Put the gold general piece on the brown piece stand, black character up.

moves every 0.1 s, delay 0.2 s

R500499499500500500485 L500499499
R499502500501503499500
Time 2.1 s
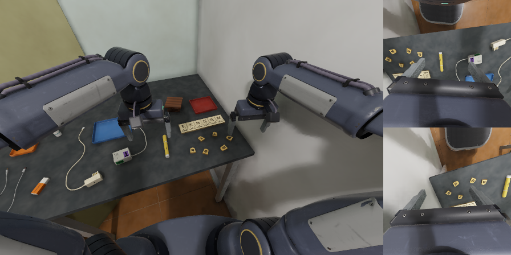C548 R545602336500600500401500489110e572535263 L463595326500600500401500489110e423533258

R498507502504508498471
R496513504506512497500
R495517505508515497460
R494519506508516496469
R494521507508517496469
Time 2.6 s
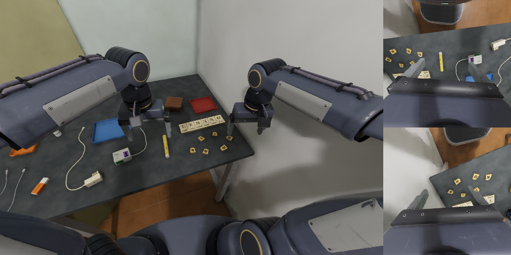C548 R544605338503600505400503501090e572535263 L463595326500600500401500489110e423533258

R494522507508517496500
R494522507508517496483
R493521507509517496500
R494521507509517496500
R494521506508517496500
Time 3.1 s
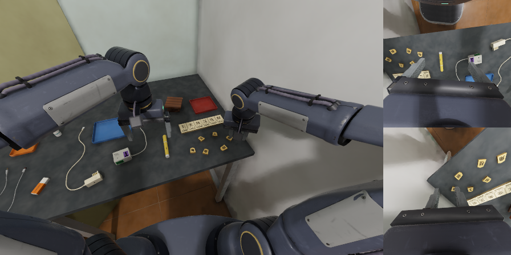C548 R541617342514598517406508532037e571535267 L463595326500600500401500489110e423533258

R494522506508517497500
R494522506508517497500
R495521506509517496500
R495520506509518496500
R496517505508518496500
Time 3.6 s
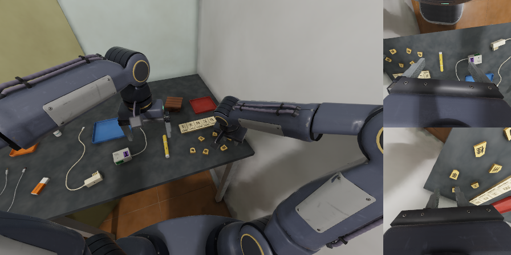C548 R538629346527593524420508560037e567535278 L463595326500600500401500489110e423533258

R497514504508517496500
R498510503508517496500 L500500499
R499507502508515497500
R500503501506512497500
R500502499503507498500
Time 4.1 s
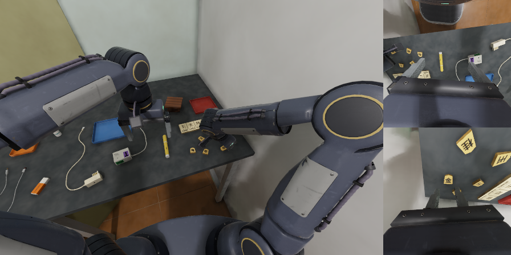C548 R536636348542587526443502582037e559538290 L463595326500600500401500489110e423533258

hold
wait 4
R500499499
hold
hold
R501504499
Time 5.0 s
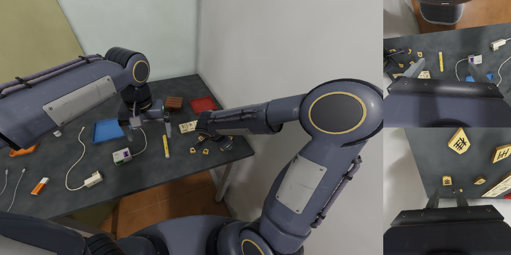C548 R537637348546585526451500587037e555538293 L463595326500600500401500489110e423533258

R502509500
R503511501
R502508501501501500500
R501505500
R501503500
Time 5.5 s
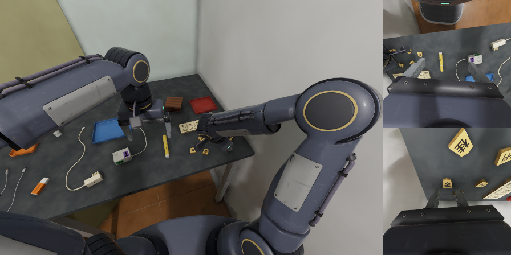C548 R537640349546585526451500587037e555539295 L463595326500600500401500489110e423533258

hold
hold
hold
R500499499500500500463
hold
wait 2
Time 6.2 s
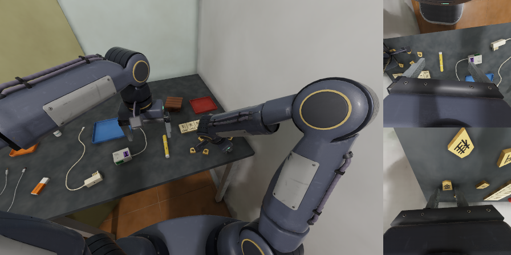C548 R538642349546585526451500587037e554539296 L463595326500600500401500489110e423533258

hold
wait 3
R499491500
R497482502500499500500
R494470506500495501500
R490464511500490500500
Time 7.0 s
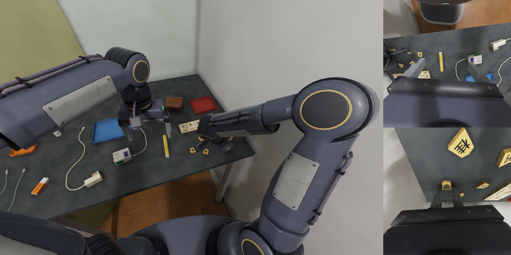C548 R538641349546585526451500587023e554539295 L463595326500600500401500489110e423533258

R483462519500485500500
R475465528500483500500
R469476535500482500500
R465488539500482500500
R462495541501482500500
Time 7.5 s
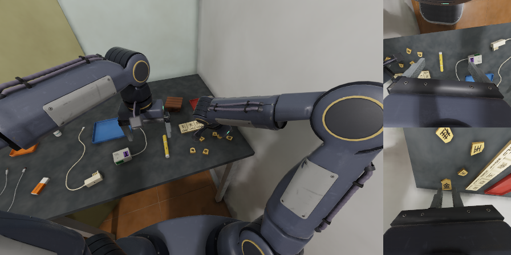C548 R532626356541585533438500578023e557537290 L463595326500600500401500489110e423533258

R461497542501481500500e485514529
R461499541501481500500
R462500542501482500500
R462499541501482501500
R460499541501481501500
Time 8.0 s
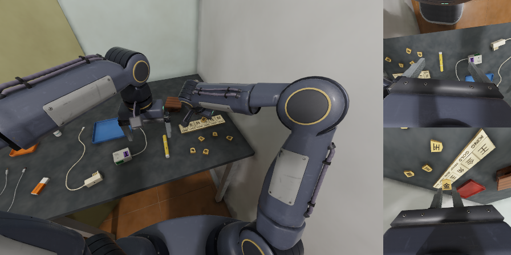C548 R511621379527585545414500552023e549543303 L464595326500600500401500489110e423533258

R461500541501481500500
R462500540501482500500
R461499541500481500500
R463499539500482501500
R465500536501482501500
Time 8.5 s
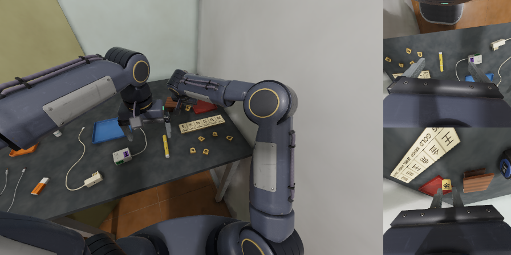C548 R491621400512585551402500522023e539554317 L463595325500600500401500489110e423533258

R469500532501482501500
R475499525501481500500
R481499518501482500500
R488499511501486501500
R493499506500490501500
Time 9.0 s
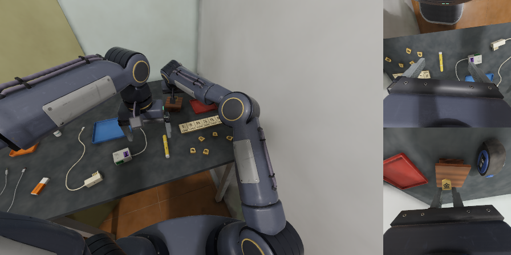C548 R475621418494585552401500489023e529569327 L463595325500600500401500489110e424533258

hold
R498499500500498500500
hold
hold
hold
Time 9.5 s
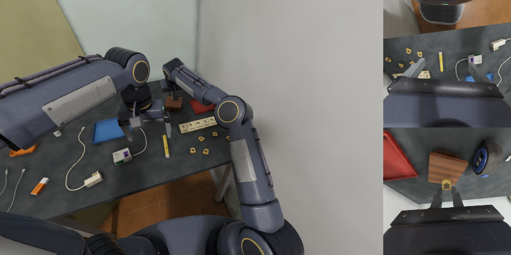C548 R471621421486585551404500473023e527574330 L464595325500600500401500489110e423533258

R502505498499498499500
R502512498497496499500
R502518498495494498500
R502518498495494498500
R502515497495493498500
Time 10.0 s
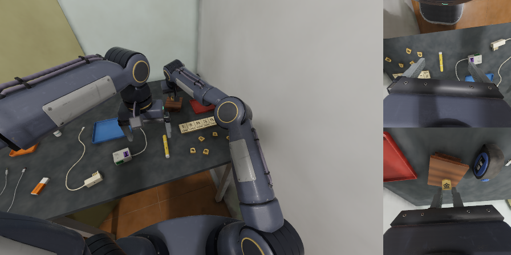C548 R471624421485587548405500470023e528575331 L464595325500600500401500489110e423533258

R501510497495494498500
R500506498496495498500
R500504498497497499500
R501501498498498500500
hold
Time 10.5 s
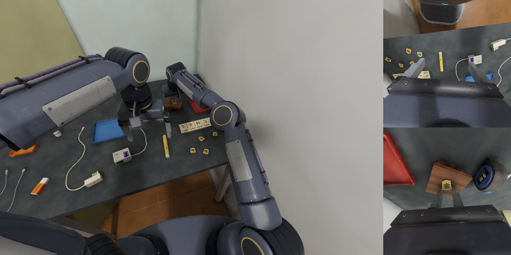C548 R471631421484591538408500460023e525582333 L463595325500600500401500489110e423533258

hold
hold
R500499499500500500515
hold
hold
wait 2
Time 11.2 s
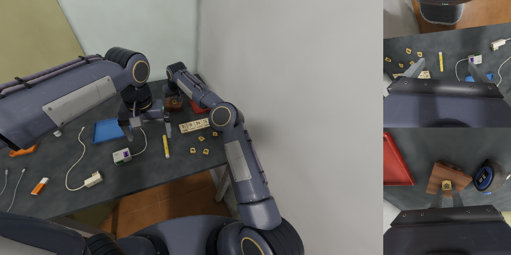C548 R471631420483591537409500459023e524583333 L464595325500600500401500489110e423533258

hold
R501497498
R502491497
R503483494
R505475490
R507470484e515480494
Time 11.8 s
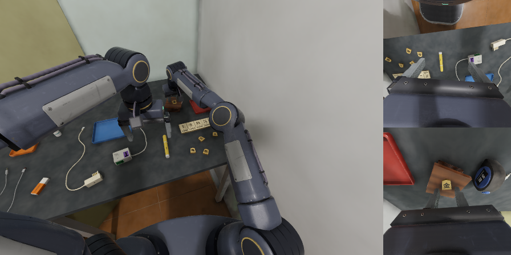C548 R471630420483591537409500459038e525582333 L464595325500600500401500489110e423533258

R510468479
R510472478
R509477480
R507484485
R505490490
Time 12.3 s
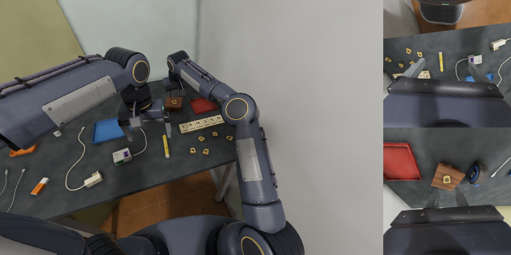C548 R475616412483591537409500459038e533571329 L464595325500600500401500489110e423533258

R502494494
R501497497
hold
hold
R500499499
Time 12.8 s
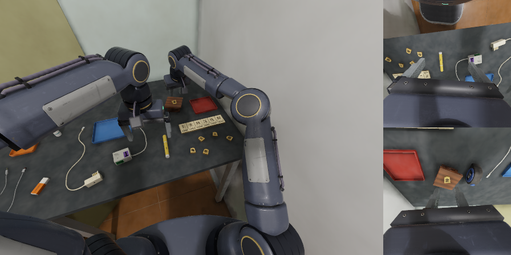C548 R477611408483591537409500459038e537566326 L463595325500600500401500489110e423533258

hold
hold
hold
hold
hold
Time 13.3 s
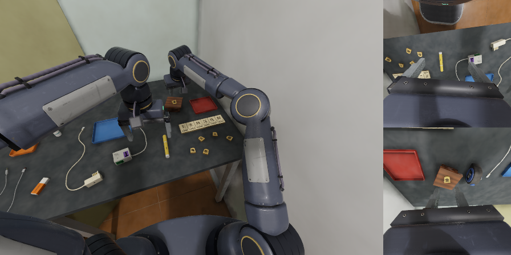C548 R477611408483591537409500459038e537566326 L464595325500600500401500489110e423533258

hold
hold
hold
hold
hold
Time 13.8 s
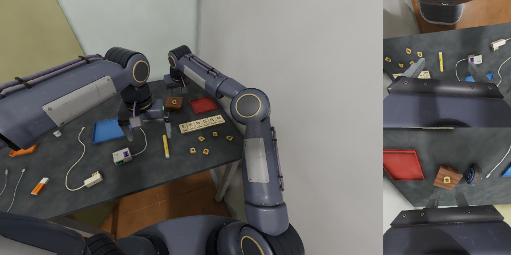C548 R477611408483591537409500459038e537566326 L464595325500600500401500489110e423533258

done
